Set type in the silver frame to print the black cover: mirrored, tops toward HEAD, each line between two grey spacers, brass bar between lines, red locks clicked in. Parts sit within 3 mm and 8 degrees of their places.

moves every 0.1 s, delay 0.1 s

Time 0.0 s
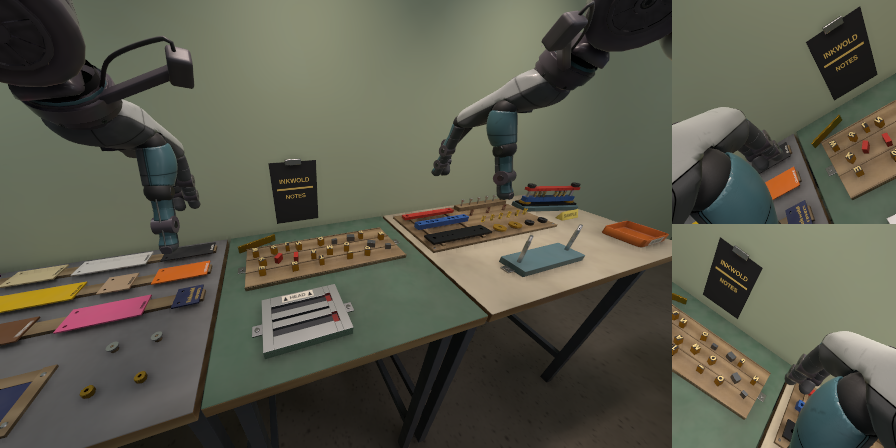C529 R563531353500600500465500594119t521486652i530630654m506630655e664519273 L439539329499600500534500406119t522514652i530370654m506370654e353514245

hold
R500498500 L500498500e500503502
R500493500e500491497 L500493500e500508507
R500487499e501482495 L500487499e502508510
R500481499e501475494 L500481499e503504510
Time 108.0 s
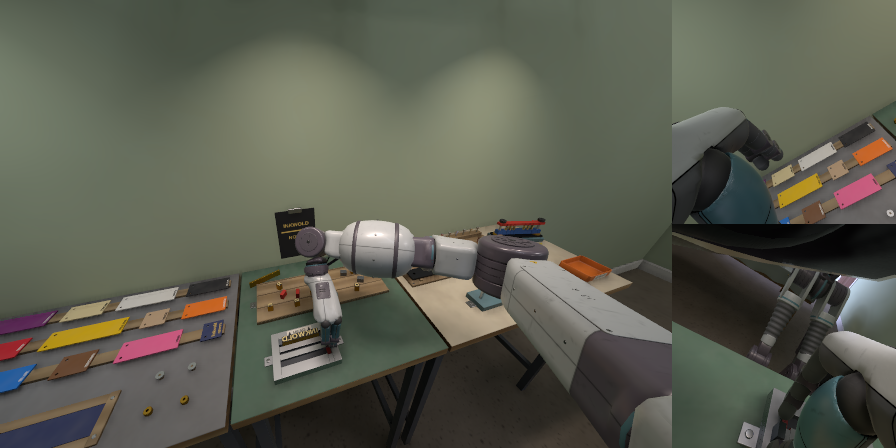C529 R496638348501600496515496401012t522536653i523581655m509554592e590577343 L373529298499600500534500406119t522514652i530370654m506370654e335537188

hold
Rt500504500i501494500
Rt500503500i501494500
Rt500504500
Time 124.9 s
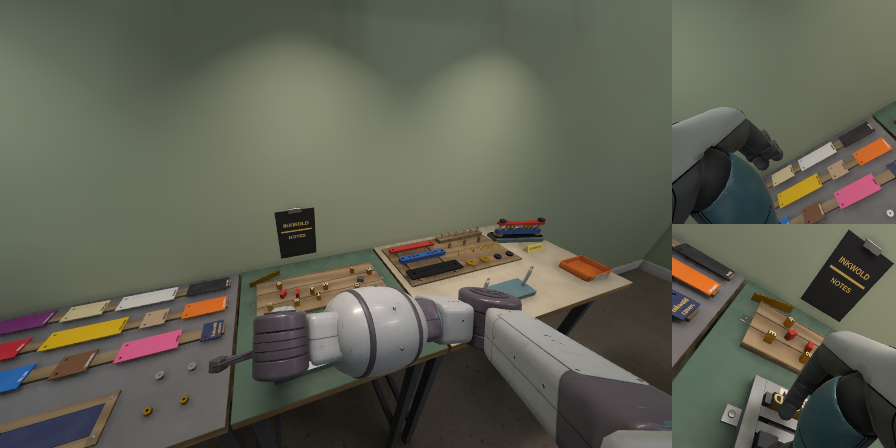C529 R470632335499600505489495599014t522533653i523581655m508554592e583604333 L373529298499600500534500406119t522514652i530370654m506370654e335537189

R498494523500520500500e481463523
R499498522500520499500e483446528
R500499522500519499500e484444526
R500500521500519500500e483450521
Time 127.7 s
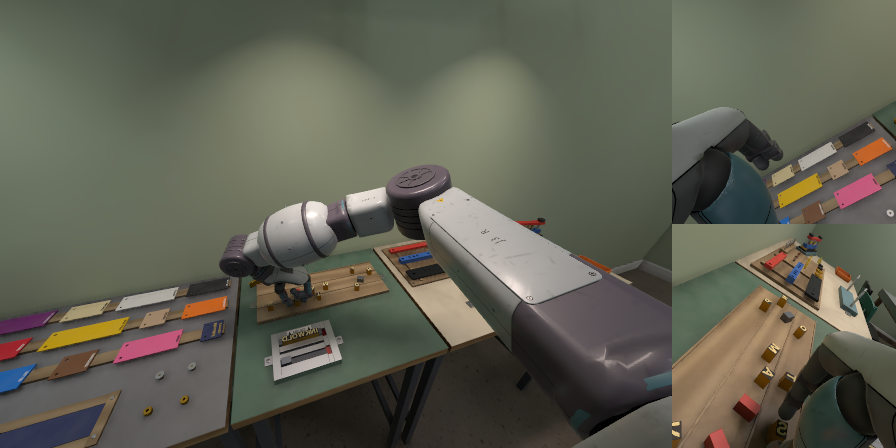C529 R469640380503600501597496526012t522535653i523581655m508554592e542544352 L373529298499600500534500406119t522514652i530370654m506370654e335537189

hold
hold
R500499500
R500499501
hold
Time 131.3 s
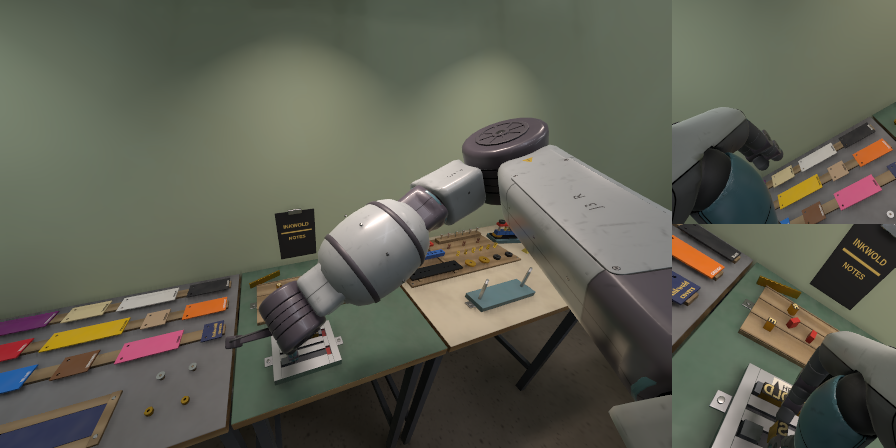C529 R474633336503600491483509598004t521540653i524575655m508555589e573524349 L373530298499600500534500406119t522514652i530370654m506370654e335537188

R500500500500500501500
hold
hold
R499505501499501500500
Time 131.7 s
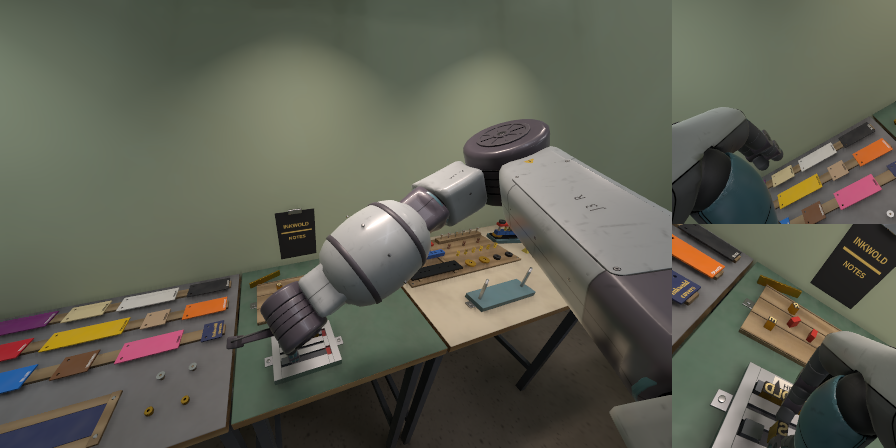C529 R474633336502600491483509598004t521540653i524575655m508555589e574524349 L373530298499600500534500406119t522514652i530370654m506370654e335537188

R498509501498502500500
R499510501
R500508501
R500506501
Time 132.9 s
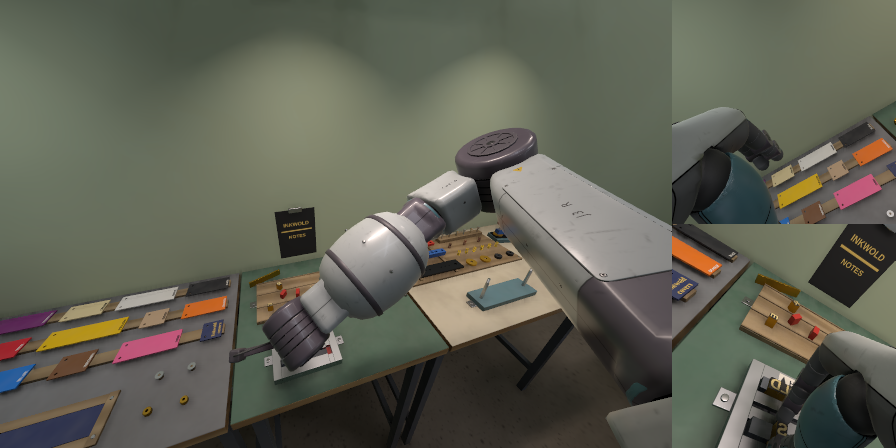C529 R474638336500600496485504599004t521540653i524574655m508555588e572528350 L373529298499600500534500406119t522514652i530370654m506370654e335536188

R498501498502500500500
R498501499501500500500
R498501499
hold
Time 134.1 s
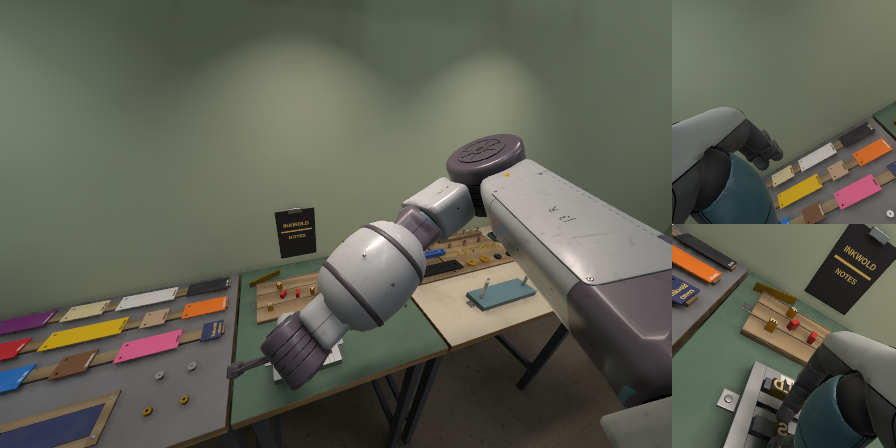C529 R473639335498600503484496599005t521540653i524576655m508555588e569531351 L373529298499600500534500406119t522514652i530370654m506370654e335537189

Rt500494500i499505500
Rt500493500
Rt500493501
Rt500494501i500501500
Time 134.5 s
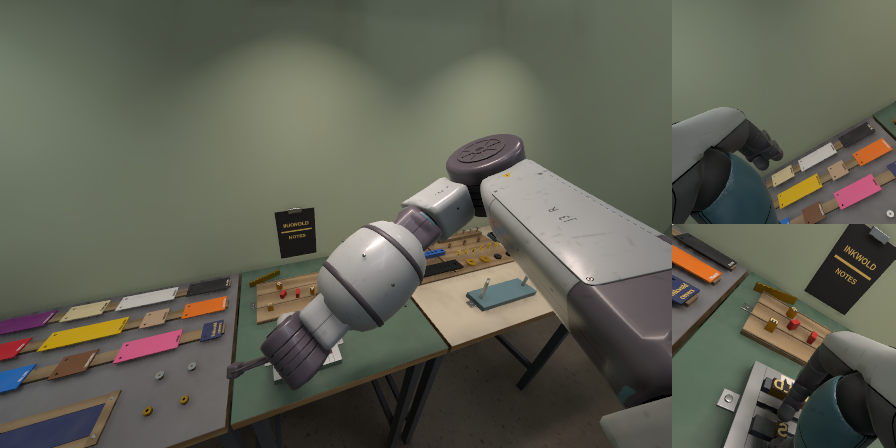C529 R473639335498600503484496599010t521536653i523580655m508555588e569531351 L373529298499600500534500406119t522514652i530370654m506370654e335537189

Re502506500
Re511519501
R500501500e518530501
Re518534500
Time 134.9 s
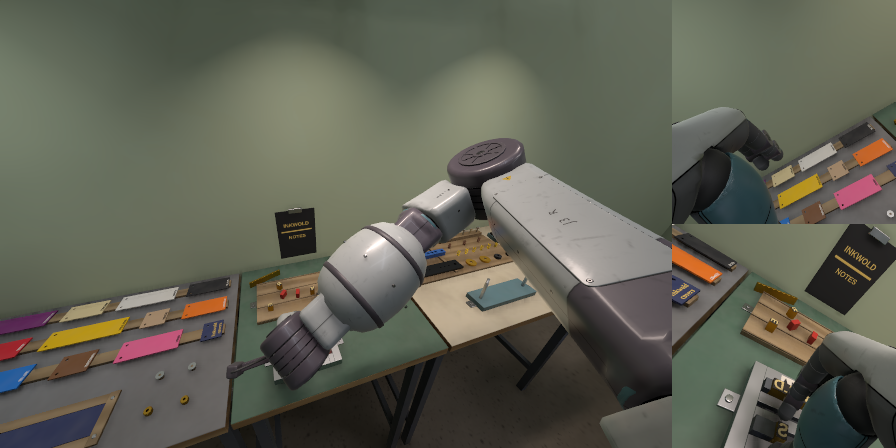C529 R473639335498600503484496599014t521533653i523580655m508555588e571534351 L373529298499600500534500406119t522514652i530370654m506370654e335537189

Rt500499500e517533499
Rt500501500e516535497
R499501500e515534497
Rt500502500e514534496
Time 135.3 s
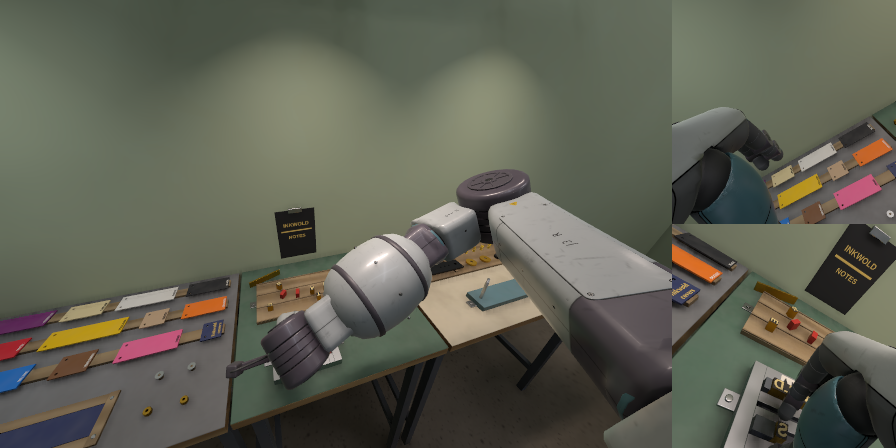C529 R473639335498600503484497599016t521531654i523580655m508555588e578547350 L373529298499600500534500406119t522514652i530370654m506370654e335537188

Re514535495 L500501500
Re513533494
Rt501502500m500500501e512534493
Rt500502500e511534492
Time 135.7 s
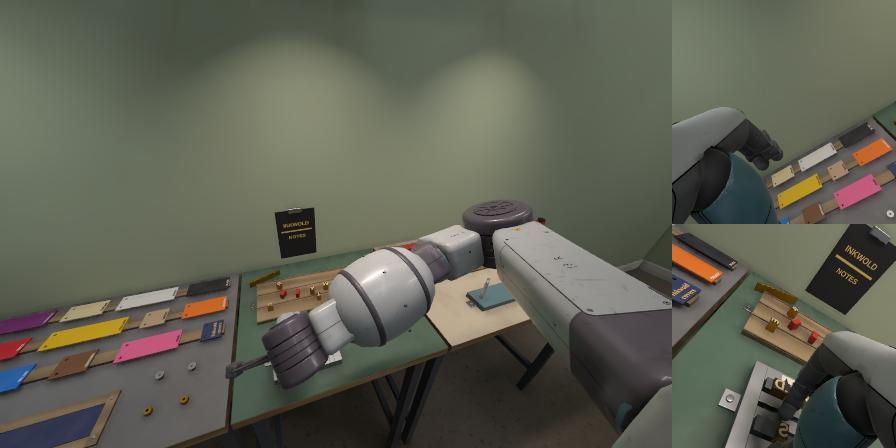C529 R473639335498600503484497599014t521533654i523580655m508555588e583561348 L373529298499600500534500406119t522514652i530370654m506370654e335537188

R500501500500500500500m500500502e510533491
Rm500500501e508532490
Rm500500501e507531490
Re506531489
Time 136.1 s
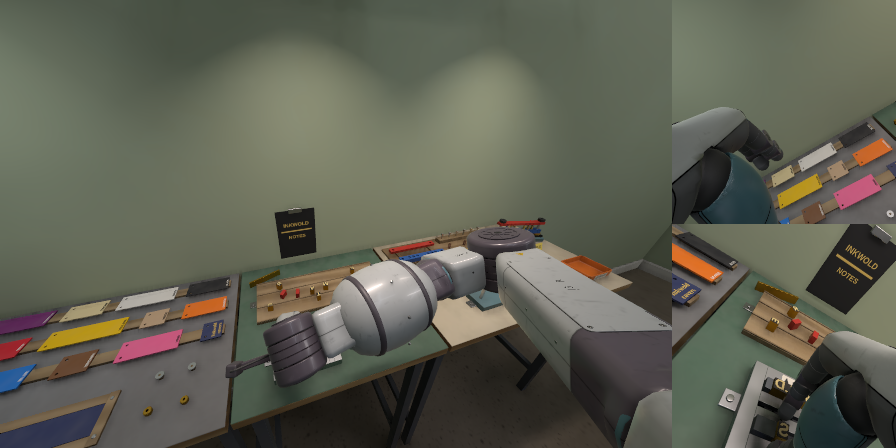C529 R473639335498600502484497599012t521535654i523581655m508555590e587575344 L373529298499600500534500406119t522514652i530370654m506370654e335537188

Re506532488
Re505531488
Re504531487
Re503531486
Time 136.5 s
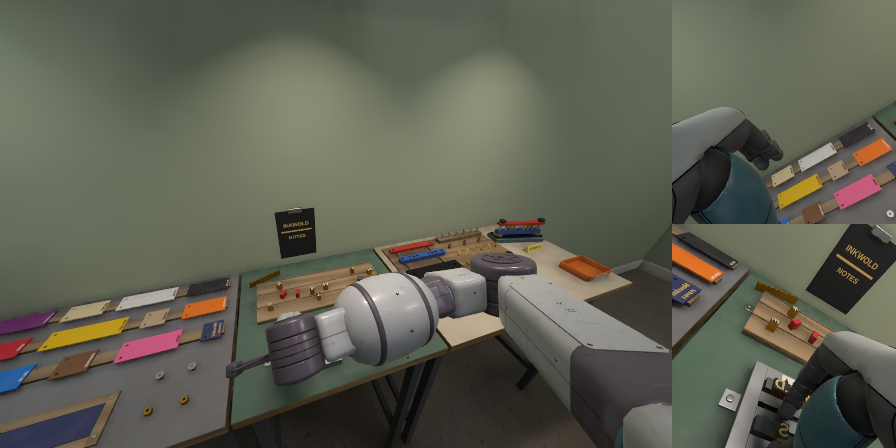C529 R473639335498600502484497599012t521535653i523581655m508555590e589587339 L373529298499600500534500406119t522514652i530370654m506370654e335537188

Re502530485
Re501530485
Re500530484
Rt500499500e499530484
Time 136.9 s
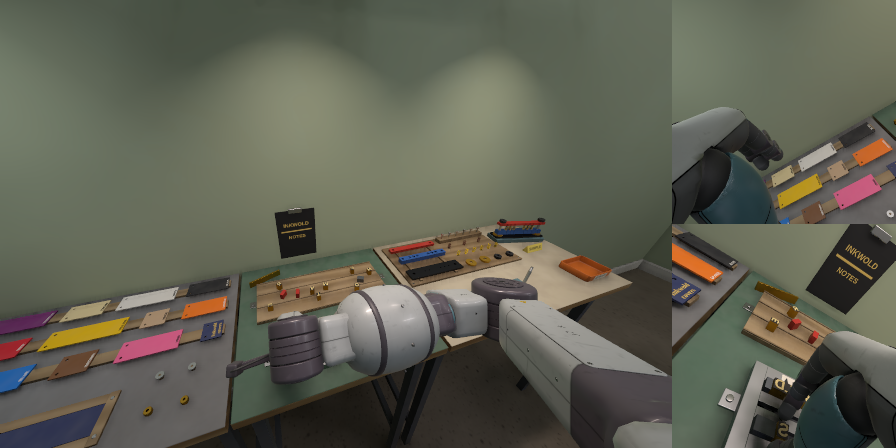C529 R473639335498600502484497599012t521535653i523581655m508555590e590600333 L373529298499600500534500406119t522514652i530370654m506370654e335537188

Rt500499499e498529483
Re497529482
Re496528481
R500497500m500500501
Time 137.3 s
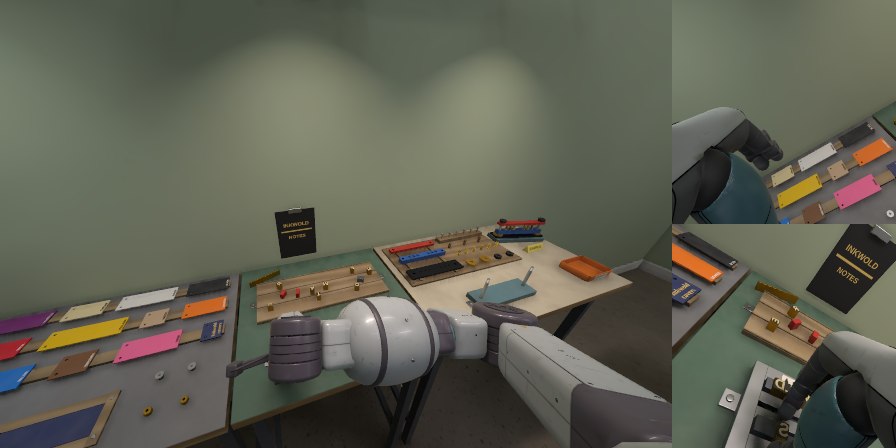C529 R473639335498600502484497599012t521535653i523581655m508555590e589612326 L373529298499600500534500406119t522514652i530370654m506370654e335537188

R500492500t500500501m500500502
R499485501m500500502e497491508
R498480502500498500500m500500502
R495479508500492500500t500501500
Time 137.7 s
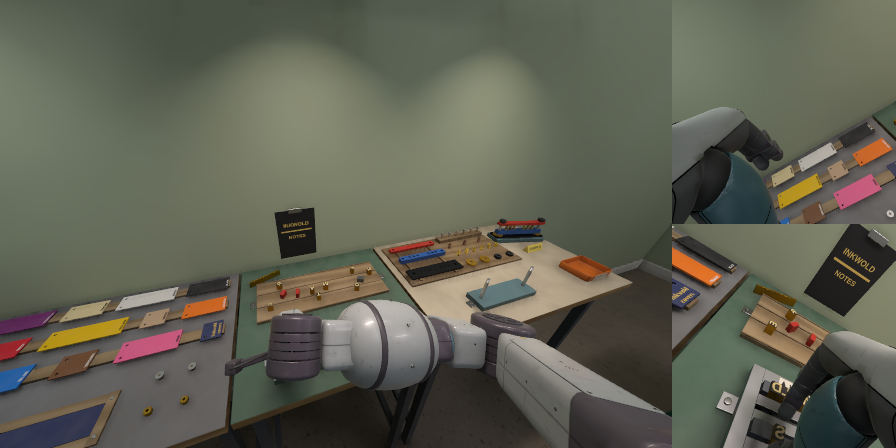C529 R473637335498600503484497599013t521534653i523581655m508554591e588615325 L373529298499600500534500406119t522514652i530370654m506370654e335537188

R490484515500483500500
R485491525500473500500
R481497534500464500500e524480504
R478500539500459501500
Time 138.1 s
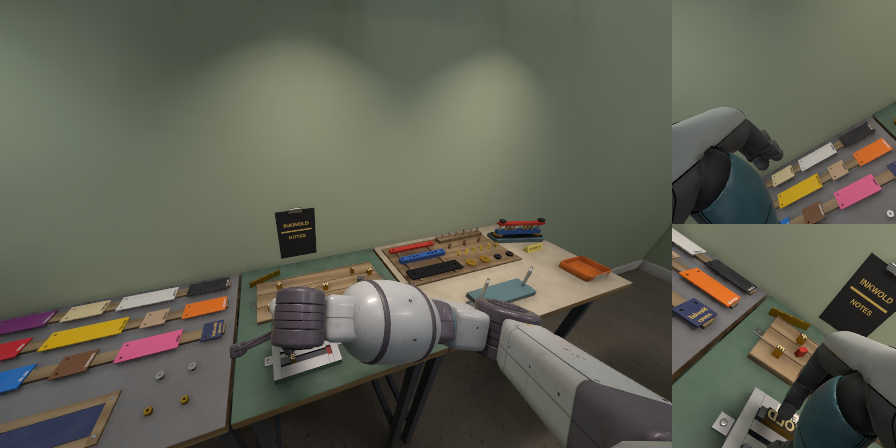C529 R469629341498600503462497592012t521535653i523581655m509554593e591607329 L373529298499600500534500406119t522514652i530370654m506370654e335537188

R476501540500457501500
R477500539500458502500
R478501536499461502500
R479501534499463502500e488478515
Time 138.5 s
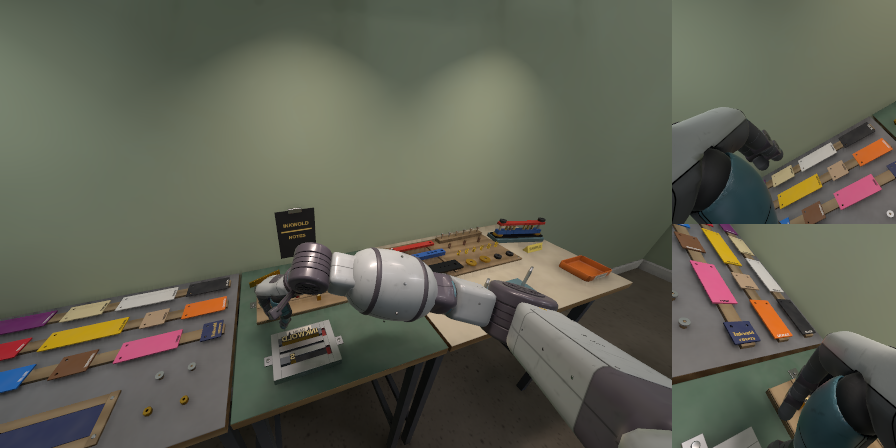C529 R461629355498600502421498561012t521535653i523581655m509554593e595598332 L373529298499600500534500406119t522514652i530370654m506370654e335537188

R480503533500465503500e483468520
R482504533500467502500e476472520
R485505528499472501500e471487514
R487505521499477501500e471498509
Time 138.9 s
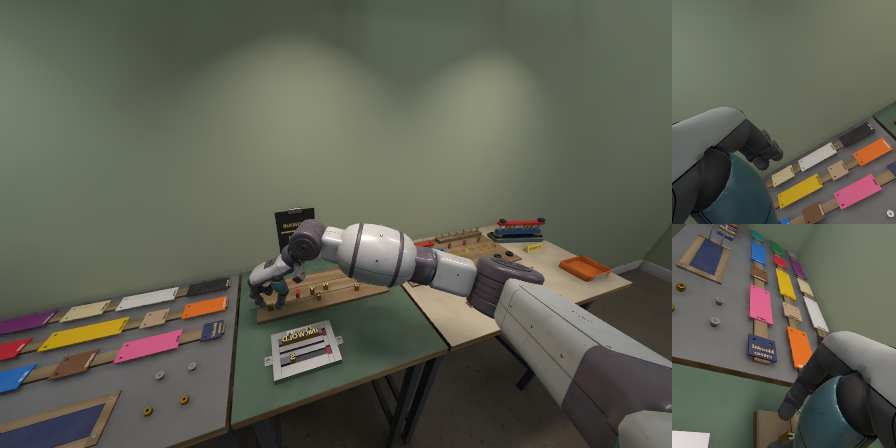C529 R452630370496600500400496507012t521535653i523581655m509554593e588587340 L373529298499600500534500406119t522514652i530370654m506370654e335537188

R492504513500486501500
R497503505
hold
R501500500500500500500
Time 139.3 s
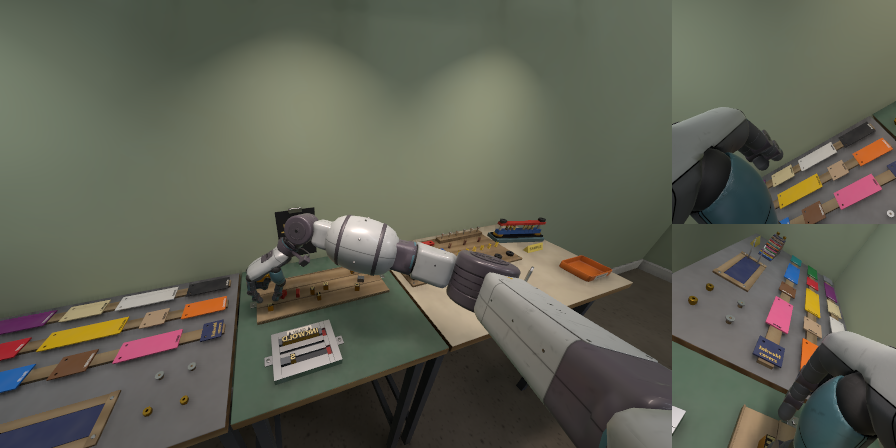C529 R448632376495600498401495485012t521535653i523581655m509554593e579587342 L373529298499600500534500406119t522514652i530370654m506370654e335537188

R500500500
hold
hold
hold
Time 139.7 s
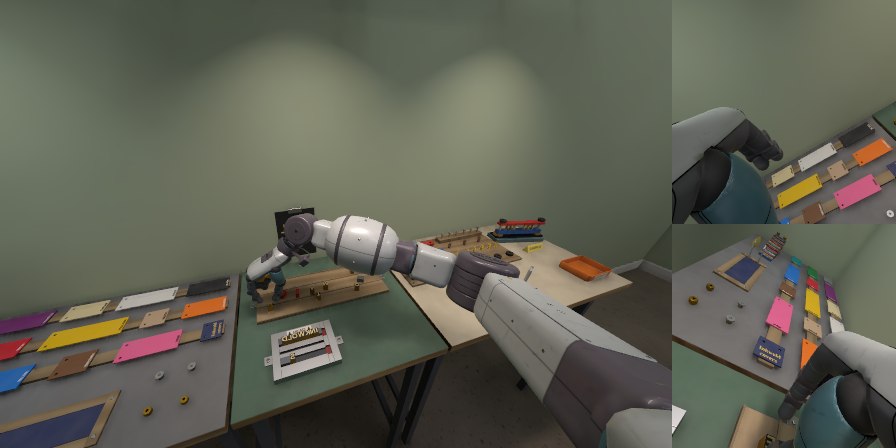C529 R448632376495600498401495485012t521535653i523581655m509554593e579587342 L373529298499600500534500406119t522514652i530370654m506370654e335537188

R501503500
R502506501500501500500
R502510501
R501512501
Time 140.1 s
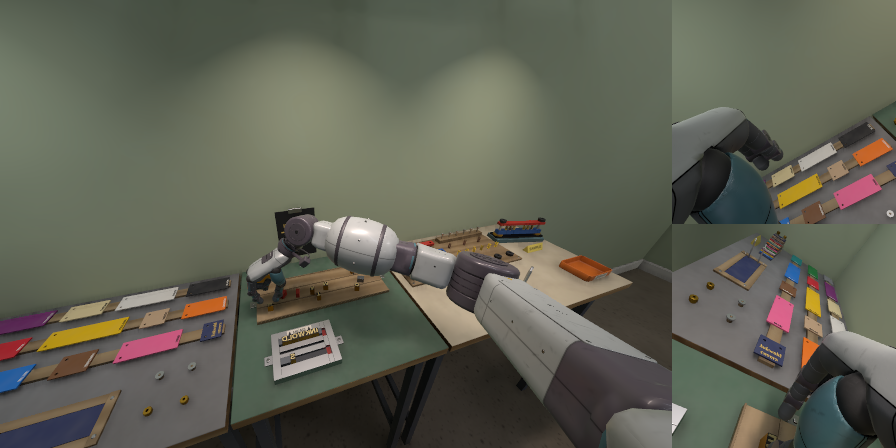C529 R448633376495600498401495485012t521535653i523581655m509554593e579588342 L373529298499600500534500406119t522514652i530370654m506370654e335537189

R500513501
R500511500
R500508500
R500505500
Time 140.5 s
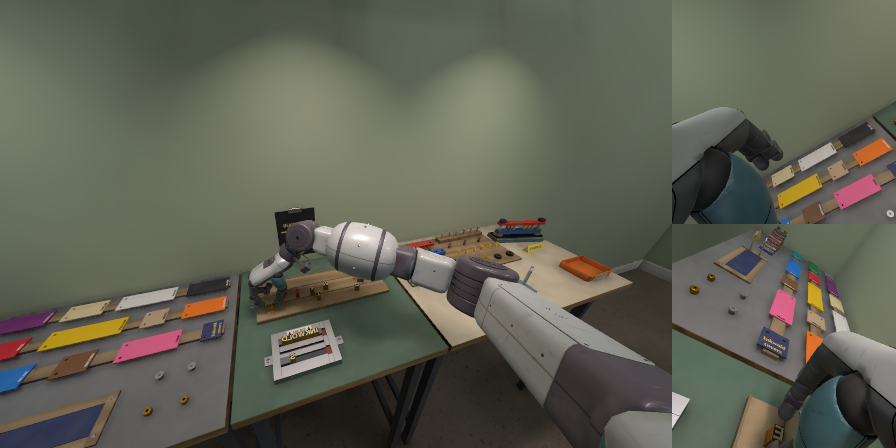C529 R449637377495600498401495486012t521535653i523581655m509554593e579590341 L373529298499600500534500406119t522514652i530370654m506370654e335537188

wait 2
R500500500
hold
Rt500502500i500497500
Rt500505500i500494500
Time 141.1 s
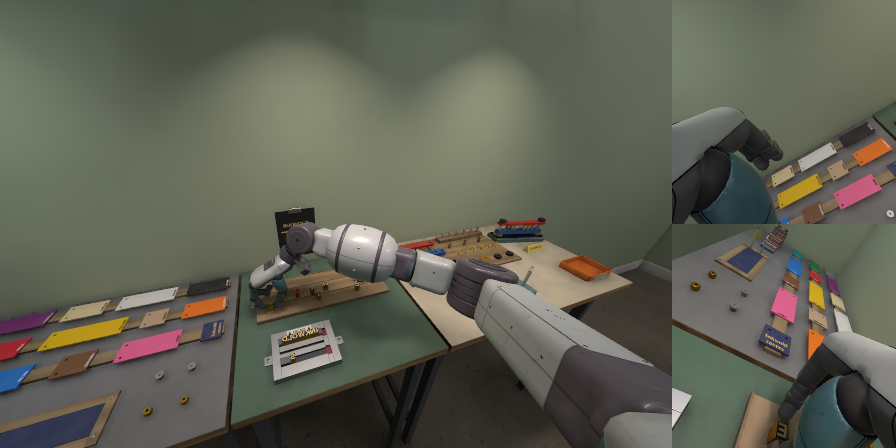C529 R449639377495600498401495486012t521535653i523581655m509554593e579590341 L373529298499600500534500406119t522514652i530370654m506370654e335537188

Rt500505500
Rt500505500i501494500
Rt500505500i501494500
Rt500501499i500498499
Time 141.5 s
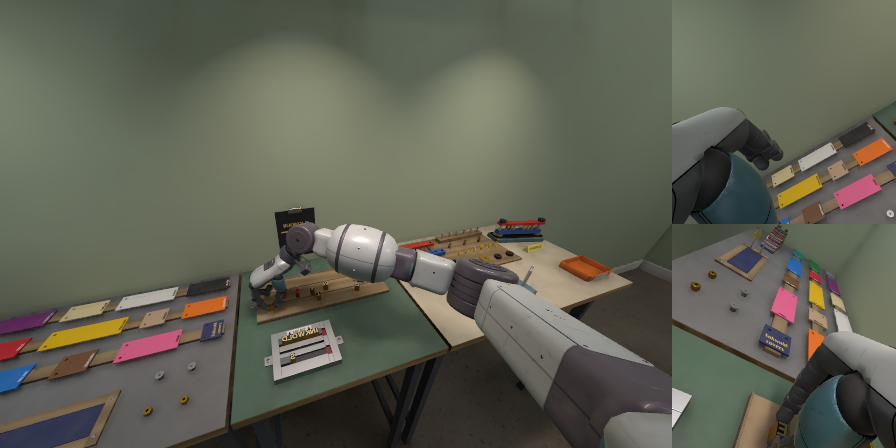C529 R449639377495600498401495486004t521540654i524575655m509554593e579590341 L373529298499600500534500406119t522514652i530370654m506370654e335537188

Rt500502499i500497499m500500498
R500496500m500500497
R500490500m500500497
R501482499501502500500m500500497
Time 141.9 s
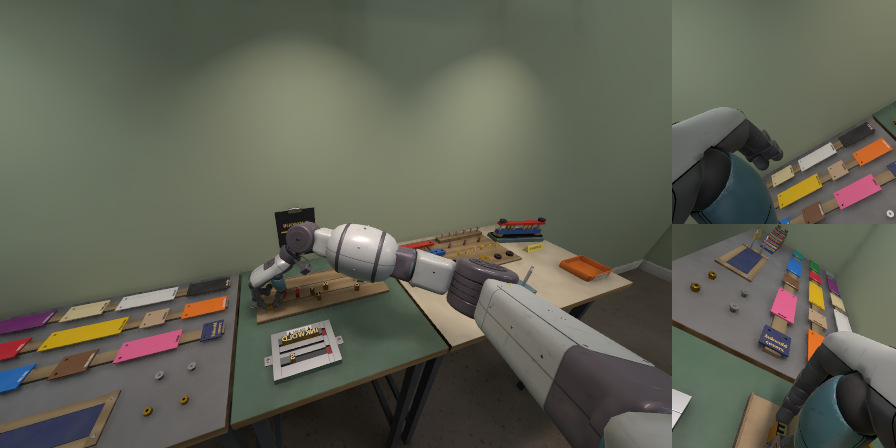C529 R449639377495600498401495486004t521539653i524574655m509555591e579590341 L373529298499600500534500406119t522514652i530370654m506370654e335537188

R503478496501504500500
R508480489500511499500e518487500
R513486482500520498500e526491496
R518493475500527498500e531501491
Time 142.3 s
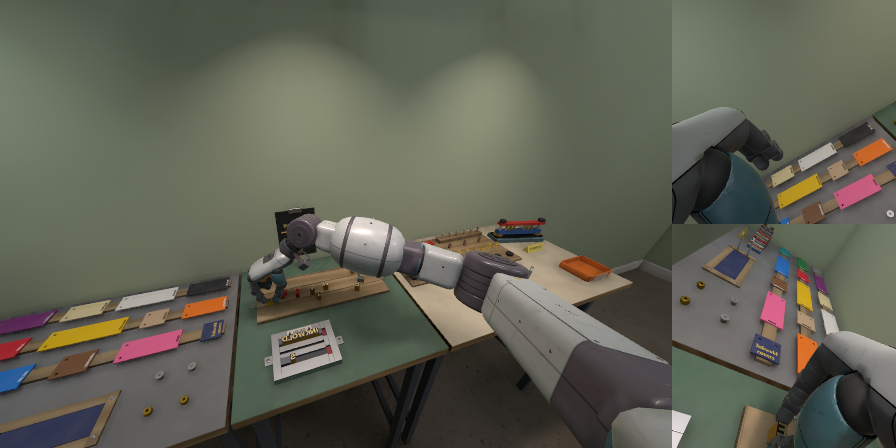C529 R451630374496600499400496497004t521539653i524574655m509555588e583587341 L373529298499600500534500406119t522514652i530370654m506370654e335537188

R520498471500531498500e529507488
R521500469500534497500e525506489
R522499469499536497500
R523501467498537497500
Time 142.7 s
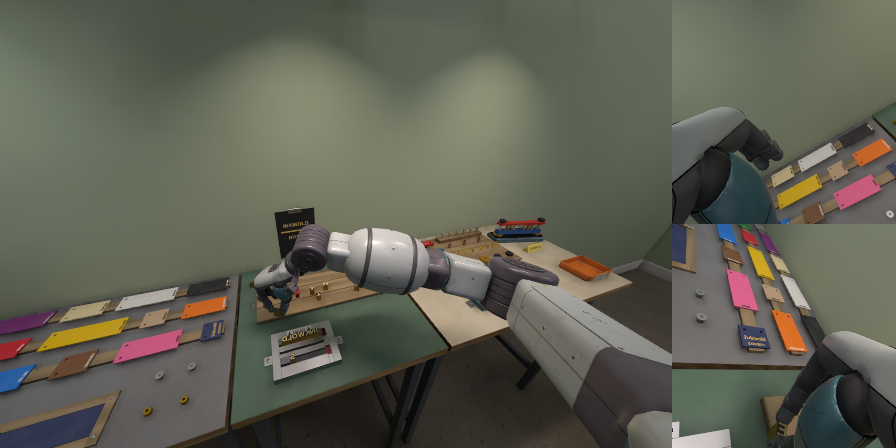C529 R459629362500600500409500542004t521539653i524574655m509555588e595588337 L373529298499600500534500406119t522514652i530370654m506370654e335537188

R524501465498540497500
R526502463498541497500
R526503464497541497500e488517497
R524505467497538496500e483517499
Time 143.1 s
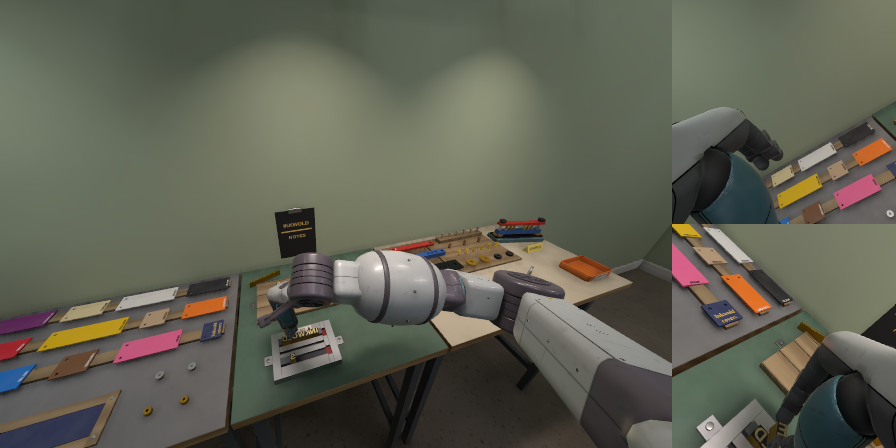C529 R470630347501600496446504584004t521539653i524574655m509555588e598593333 L373529298499600500534500406119t522514652i530370654m506370654e335537188

R519506474497529496500e482516499
R513506482498520497500e486513499
R506505491499510498500
hold
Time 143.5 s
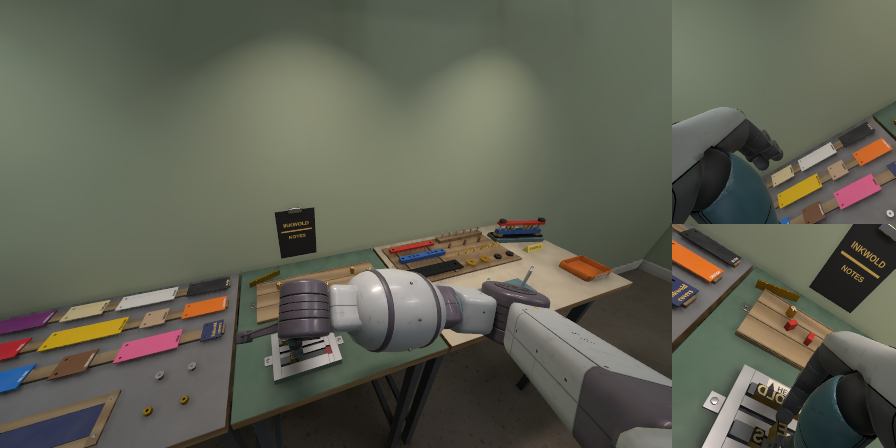C529 R477631337501600492482508598004t521539653i524574655m509555588e593600332 L373529298499600500534500406119t522514652i530370654m506370654e335537188

hold
R500501500499500498500
hold
hold
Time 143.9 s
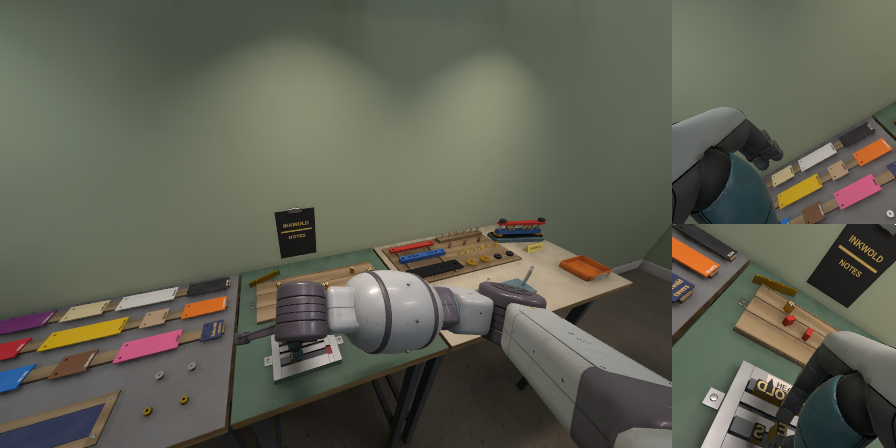C529 R477632336502600492483509598004t521539653i524574655m509555588e592600332 L373529298499600500534500406119t522514652i530370654m506370654e335537188

R500505500499501500500
R500509500498502500500
R500510501
R499508501
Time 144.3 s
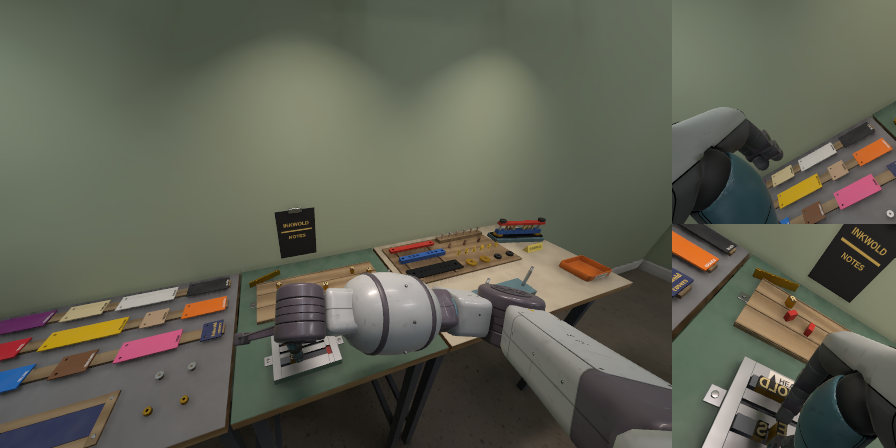C529 R477634336502599490485511598004t521539653i524574655m509555588e592601332 L373529298499600500534500406119t522514652i530370654m506370654e335537188

R499506501
R500504501
R500503501501500501500
R500503501
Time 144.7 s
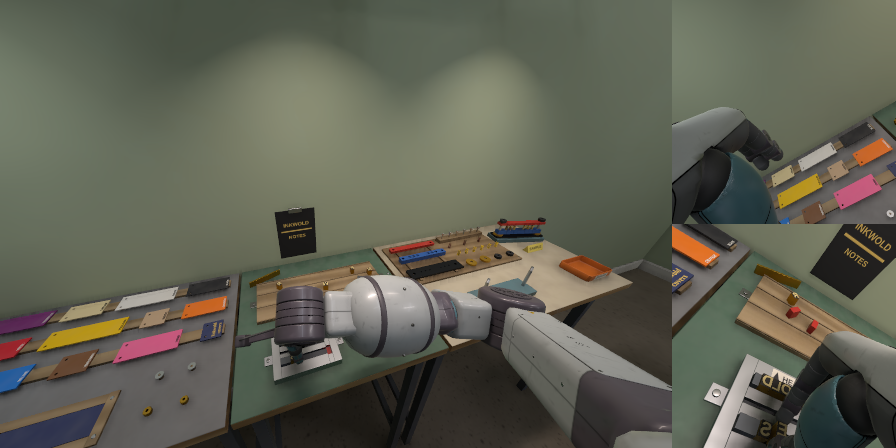C529 R477637337503599489485511598004t521539653i524574655m509555588e592603331 L373529298499600500534500406119t522514652i530370654m506370654e335537188

R500503499504500502500
R501503498507500502500
R501504496508500503500
R501503496508500503500
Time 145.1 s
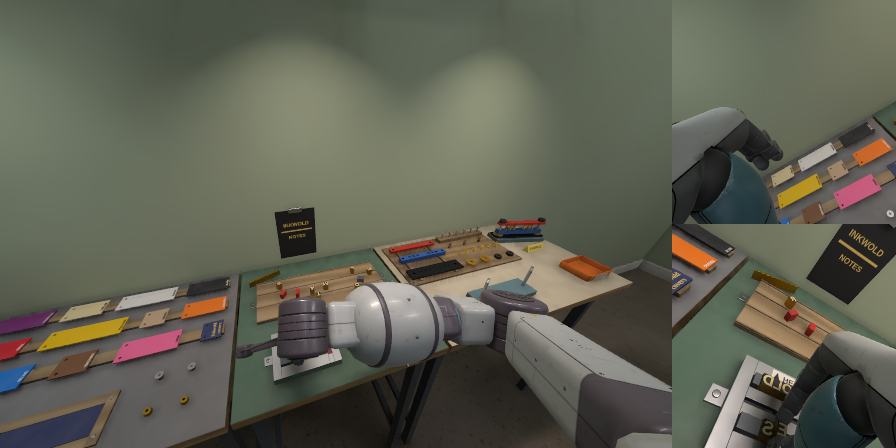C529 R477638337500600496484503599004t521539653i524574655m509555588e593604330 L373529298499600500534500406119t522514652i530370654m506370654e335537188

R501502497506500502500
R500501499
R499501500
hold
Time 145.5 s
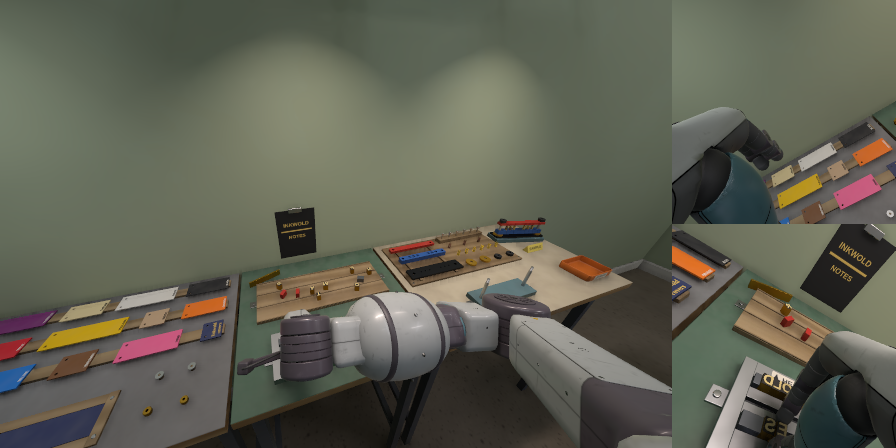C529 R477639336497600503484496599004t521539653i524574655m509555588e594605329 L373529298499600500534500406119t522514652i530370654m506370654e335537189

hold
hold
Rt501501500i500499500
Rt499500500i500499500
Rt500499500i500501500
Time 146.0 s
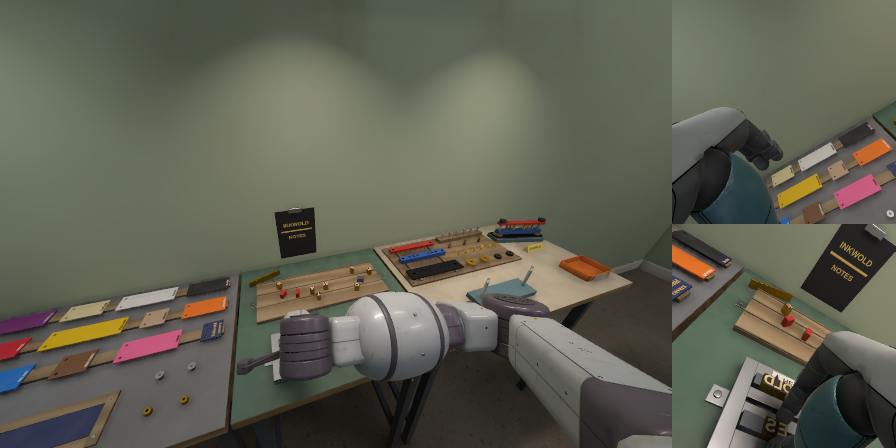C529 R477639336498600503484497599004t521539653i524574655m509555588e594605329 L373529298499600500534500406119t522514652i530370654m506370654e335537188

hold
Rt500498500i500501500
Rt500497500i500501500
Rt500493500i499505499
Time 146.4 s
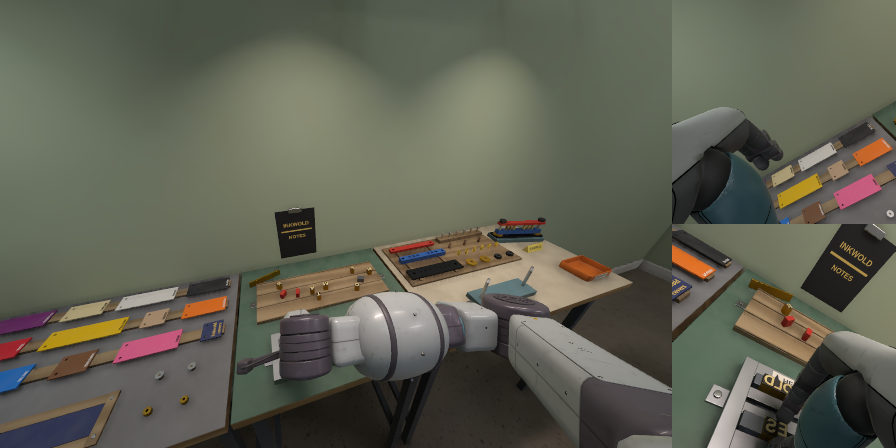C529 R477639336498600503484497599005t520539653i524575656m509555588e594605329 L373529298499600500534500406119t522514652i530370654m506370654e335537188

Rt501492500i499506499m500500502
Rt501492501m500500503
hold
R500498500m500500502
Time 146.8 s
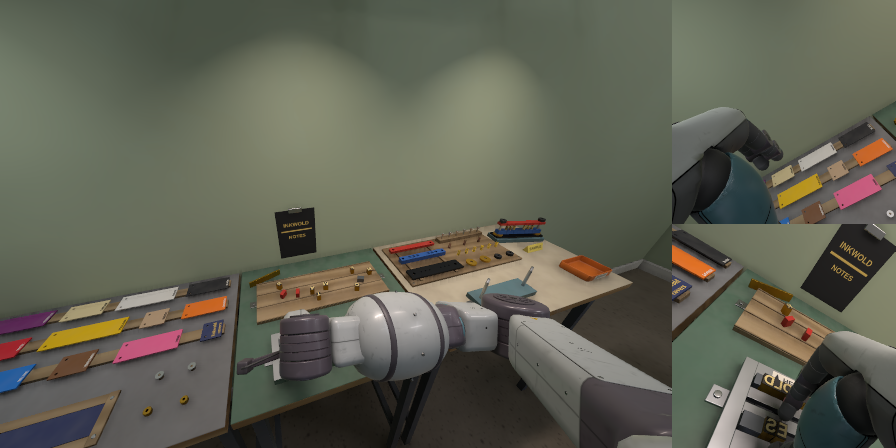C529 R477639336498600503484497599014t521533653i523581655m509555590e594605329 L373529298499600500534500406119t522514652i530370654m506370654e335537188

R500494499t501497500m500500502e498495503
R500488500t501500500e497492505
R500481502t500504500
R501479509t500505500
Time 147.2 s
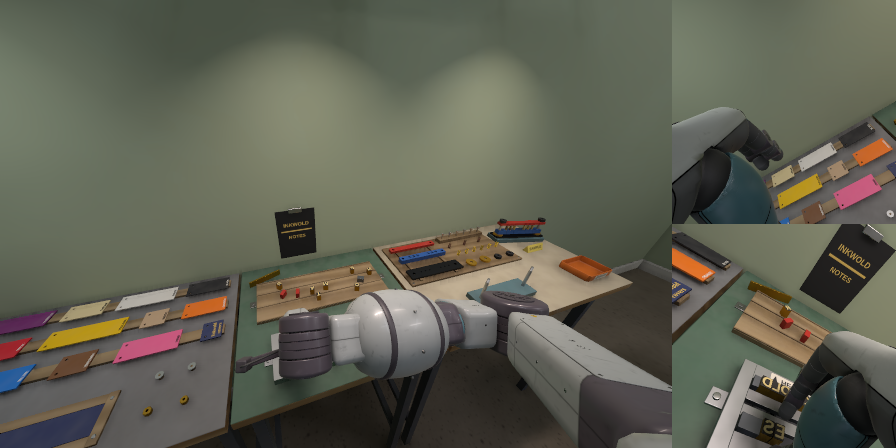C529 R477636336498600503484497599018t522530653i523582655m509554592e594603330 L373529298499600500534500406119t522514652i530370654m506370654e335537188

R503483519
R506490531
R508496540e515485501
R509499546e516484501
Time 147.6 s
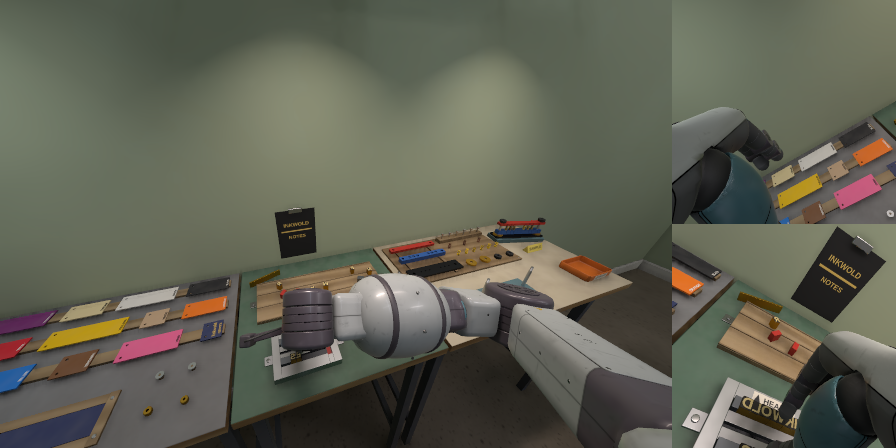C529 R478630341498600503484497599013t522534653i523582655m509554593e596599331 L373529298499600500534500406119t522514652i530370654m506370654e335537188

R510501549501500500500e516486500
R509501549e513489499
R509500549501500500500e511490499
R509502548e508492499
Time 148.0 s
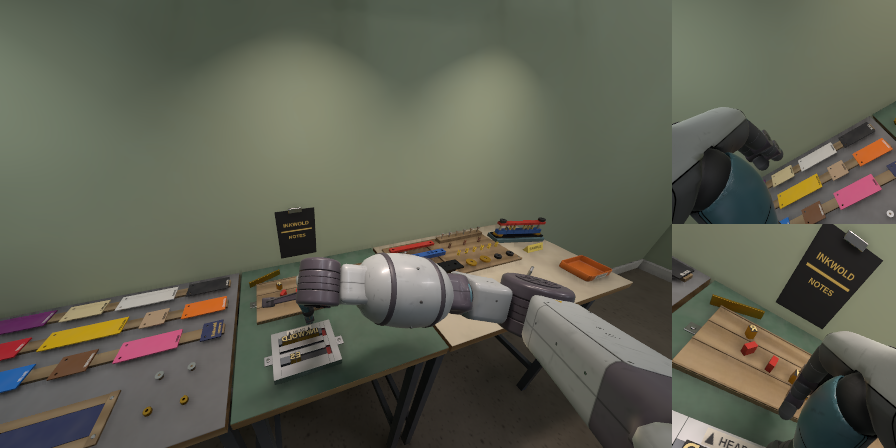C529 R482629363498600503484497599013t522535653i523582655m509554593e602593332 L373529298499600500534500406119t522514652i530370654m506370654e335537188

R509505546e507494500
R508506540e505496500
R506506531e503498500
R503504519
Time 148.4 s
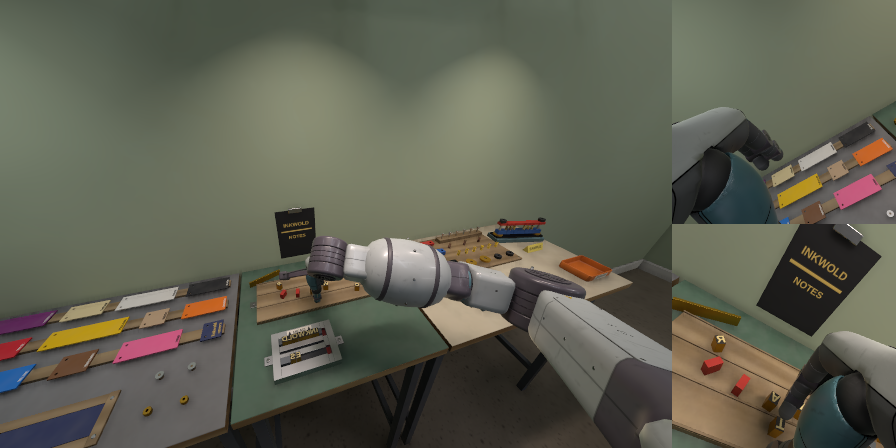C529 R486631382499600503484497599013t522535653i523582655m509555593e604590332 L373529298499600500534500406119t522514652i530370654m506370654e335537188

R501503508
R500501502
hold
hold
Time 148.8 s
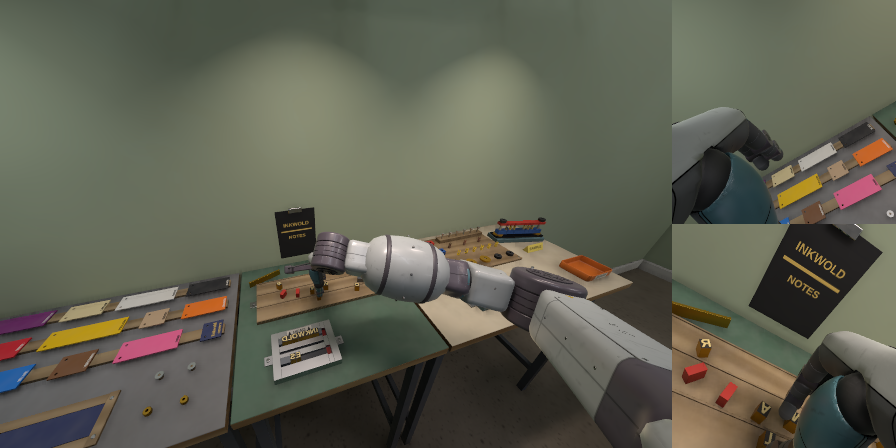C529 R487632387498600504484496599013t522535653i523582655m509555593e605590332 L373529298499600500534500406119t522514652i530370654m506370654e335537188

R500503500
R500506500501500500500
R500510500
R500512499
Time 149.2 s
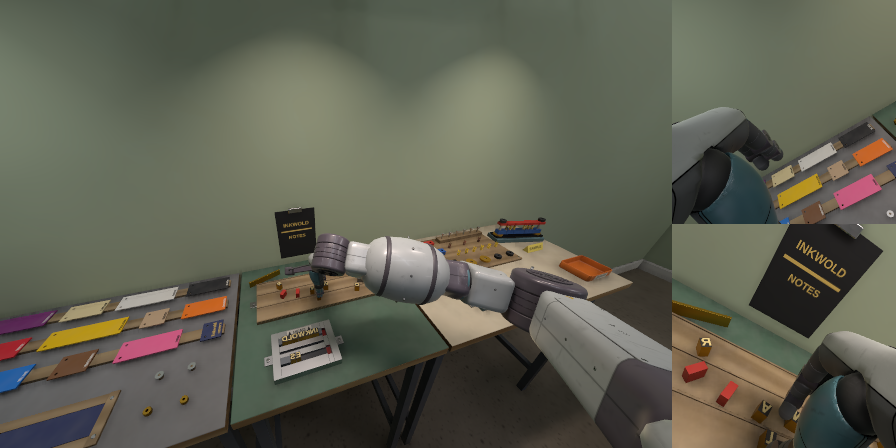C529 R487633387498600504484496599013t522535653i523582655m509555593e605591331 L373529298499600500534500406119t522514652i530370654m506370654e335537188

R500512500
R500511500
R500508500
R500505500
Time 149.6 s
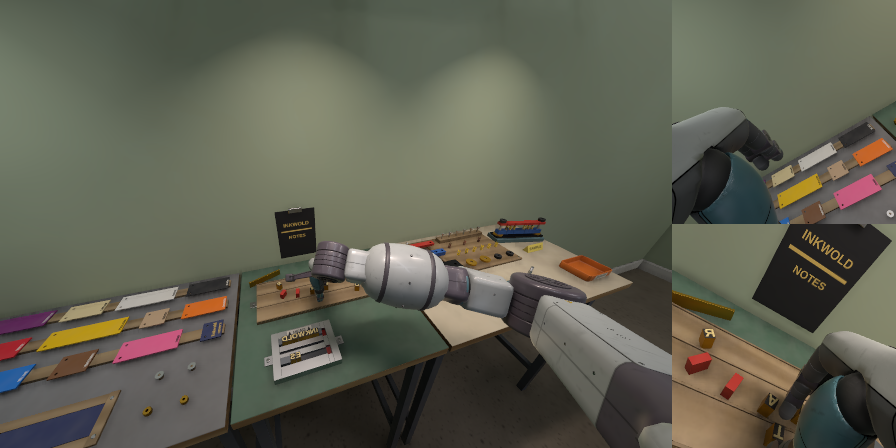C529 R487638387498600505484495599013t522535653i523582655m509555593e605593330 L373529298499600500534500406119t522514652i530370654m506370654e335537188

hold
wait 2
Rt499503500i500497500
Rt499505500i500496500
Ri501496500
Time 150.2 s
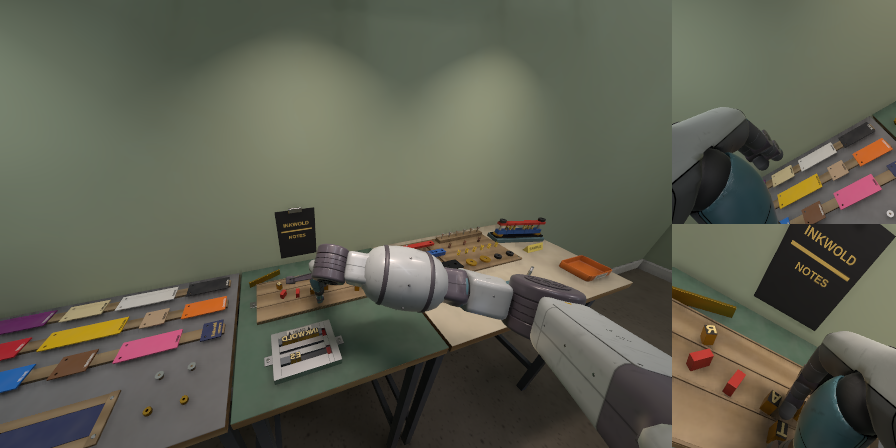C529 R487639387498600505484495599012t522535653i523581655m509555593e605594330 L373529298499600500534500406119t522514652i530370654m506370654e335537188

Rt500505500i501495500
Rt500505500i500496500
Rt500505500i500496500
Rt500502499i500499499
